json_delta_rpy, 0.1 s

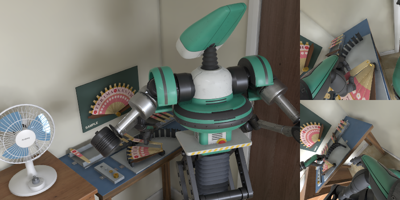R 180 -85 108, -17 96 -23, 85 2 -53, 96, tips 15 -12 123, 21 106 124, 4 106 125, -13 107 122, -28 104 102. L 293 232 62, 2 4 -100, -85 53 1, 9, tips 18 -29 107, 18 -62 109, 6 -44 68, -10 -41 61, -21 -40 55. Base. Camera -1208 464 1015, 89 -15 -42, -19 -98 -6

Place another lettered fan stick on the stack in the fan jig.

{"left": {"position": {"x": -0.2, "y": 0.2, "z": -0.8}, "grip": 0.06}}
